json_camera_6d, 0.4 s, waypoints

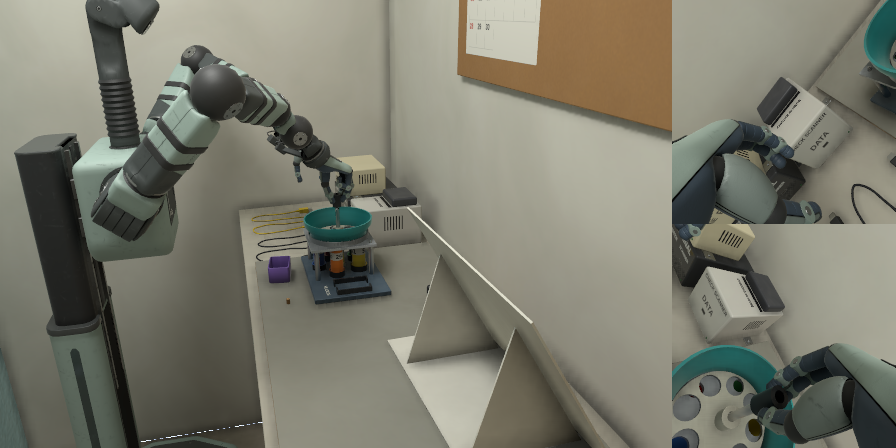R 2 -61 1361, 6 91 40, 84 -27 48, 11, tips 13 27 105, 21 52 106, 5 49 105, -9 36 47. L -66 -124 1562, 5 93 35, -98 11 -15, 45, tips 12 -10 105, 20 -68 105, 6 -68 105, -9 -34 55. Base. Camera 620, -5 -94 -35
{"right": {"position": [0.002, -0.061, 1.361], "rotation": [-0.546, -0.304, 0.781, 0.836, -0.267, 0.480], "gripper": 0.011, "thumb": [0.013, 0.027, 0.105], "index": [0.021, 0.052, 0.106], "middle": [0.005, 0.049, 0.105], "ring": [-0.009, 0.036, 0.047]}, "left": {"position": [-0.066, -0.124, 1.562], "rotation": [0.177, 0.341, -0.923, -0.983, 0.113, -0.147], "gripper": 0.045, "thumb": [0.012, -0.010, 0.105], "index": [0.020, -0.068, 0.105], "middle": [0.006, -0.068, 0.105], "ring": [-0.009, -0.034, 0.055]}, "base": [0.000, 0.000, 0.000]}

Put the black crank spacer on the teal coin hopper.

{"right": {"position": [0.003, -0.048, 1.366], "rotation": [-0.545, -0.304, 0.781, 0.836, -0.267, 0.480], "gripper": 0.000, "thumb": [0.014, 0.039, 0.101], "index": [0.019, 0.044, 0.103], "middle": [0.005, 0.046, 0.103], "ring": [-0.009, 0.036, 0.047]}, "left": {"position": [-0.066, -0.124, 1.562], "rotation": [0.169, 0.336, -0.926, -0.984, 0.110, -0.139], "gripper": 0.045, "thumb": [0.012, -0.011, 0.105], "index": [0.020, -0.068, 0.105], "middle": [0.006, -0.068, 0.105], "ring": [-0.009, -0.034, 0.054]}, "base": [0.000, -0.001, 0.000]}
